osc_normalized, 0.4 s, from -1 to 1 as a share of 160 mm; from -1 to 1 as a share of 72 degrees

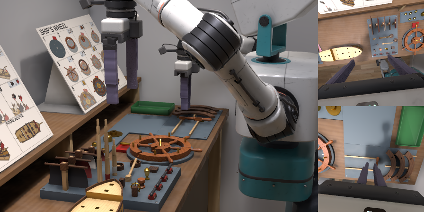R 376 -375 70, 0 1 -100, -7 -100 -1, 19. L 380 290 289, 0 0 -100, 0 -100 0, 128. Base. Camera 1 1392 584, 25 -93 -27, -97 -26 -1

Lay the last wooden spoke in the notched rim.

[-0.026, -0.143, -0.093, -0.001, 0.000, 0.037, 0.70, 0.000, 0.000, 0.000, 0.000, 0.000, 0.000, -1.00, 0.000, 0.000, 0.000]
